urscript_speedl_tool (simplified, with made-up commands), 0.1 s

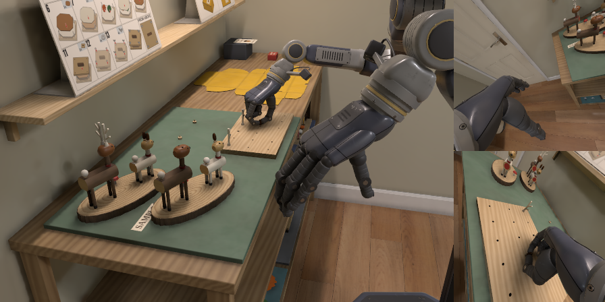R 77 537 1218, -7 100 -4, -88 -9 -47, 0, tips 17 36 106, 19 55 108, 6 45 65, -10 41 57, -22 41 52. L 124 332 513, 0 100 0, 99 0 12, 96, tips 15 12 123, 21 -106 124, 4 -106 125, -13 -107 122, -28 -104 102. Base. Camera 565, -2 45 89, 100 3 0

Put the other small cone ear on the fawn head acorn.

right: speedl(in_tool([0.000, 0.000, 0.000, 0.00, 0.00, 0.00]), a=5)
right: rq_move(254)
right: set_thumb([0.000, 0.000, 0.000])
right: set_index([0.000, 0.000, 0.000])
right: set_middle([0.000, 0.000, 0.000])
right: set_ring([0.000, 0.000, 0.000])
right: set_little([0.000, 0.000, 0.000])
left: speedl(in_tool([0.000, 0.000, 0.000, 0.00, 0.00, 0.00]), a=5)
left: rq_move(0)
left: set_thumb([0.000, 0.000, 0.000])
left: set_index([0.000, 0.000, 0.000])
left: set_middle([0.000, 0.000, 0.000])
left: set_ring([0.000, 0.000, 0.000])
left: set_little([0.000, 0.000, 0.000])
set_base([0.000, 0.000, 0.00])
